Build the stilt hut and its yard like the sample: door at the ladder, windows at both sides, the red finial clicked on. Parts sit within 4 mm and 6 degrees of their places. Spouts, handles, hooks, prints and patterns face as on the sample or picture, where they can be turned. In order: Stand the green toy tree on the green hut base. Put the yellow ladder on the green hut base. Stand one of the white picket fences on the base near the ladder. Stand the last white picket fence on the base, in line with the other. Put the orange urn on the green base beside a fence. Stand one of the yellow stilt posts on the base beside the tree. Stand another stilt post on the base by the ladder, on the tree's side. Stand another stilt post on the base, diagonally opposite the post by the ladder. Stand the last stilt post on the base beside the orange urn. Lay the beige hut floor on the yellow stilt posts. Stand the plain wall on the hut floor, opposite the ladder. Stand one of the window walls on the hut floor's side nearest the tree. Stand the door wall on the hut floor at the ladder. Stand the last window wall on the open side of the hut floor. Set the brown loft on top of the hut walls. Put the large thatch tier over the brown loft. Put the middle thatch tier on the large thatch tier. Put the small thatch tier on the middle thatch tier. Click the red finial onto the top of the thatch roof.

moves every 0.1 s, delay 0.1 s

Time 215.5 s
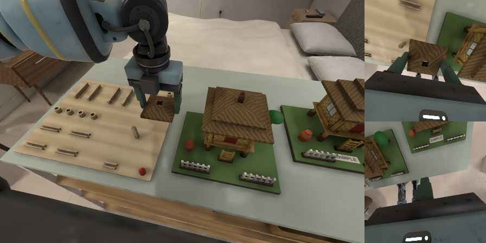C552 R598545283499600500598501480000e637522224 L487574320500600500598500480081e412524306 E511551

L546475500500501500500
L546477500e547483500
L547477500500500500500
L547479499
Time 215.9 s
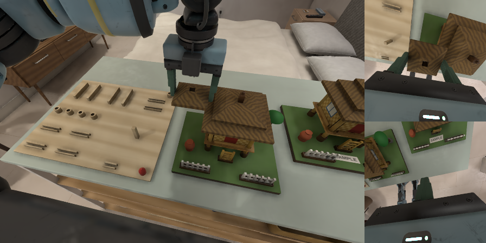C552 R598545283499600500598501480000e637522224 L507563320499600500598501479081e432517308 E512551

L546487500
L543494500
L535501500
L526505500
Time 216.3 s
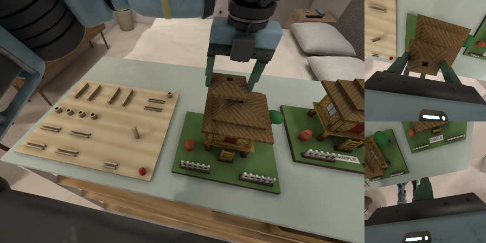C552 R598545283499600500598501480000e637522224 L527556320499600499598501480081e454514305 E512551

L516505500
L508502500
L503501500
hold
